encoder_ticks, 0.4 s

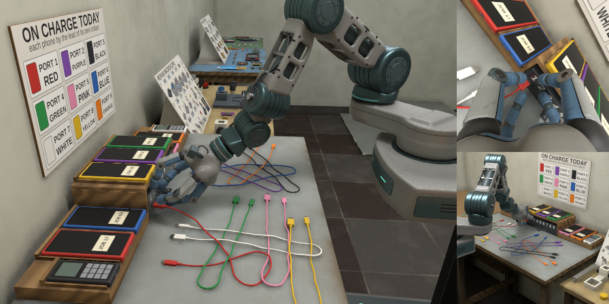R joints 48 -82 49 111 17 -33 109, 679 110 62, 78 22 -58, 28 -96 1, 40, tips 0 -30 158, 26 0 156, 0 30 158, -31 0 157. Torso joints 593. Base. Camera 432 862 530, 11 -90 -42, -99 -12 0
2599,1114,2608,3313,2243,1678,3290,40,0,-30,158,26,0,156,0,30,158,-31,0,157,593,0,0,2048

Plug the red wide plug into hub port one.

2546,1113,2576,3326,2316,1777,3172,41,0,-29,158,34,0,158,0,30,158,-30,0,158,593,0,0,2048
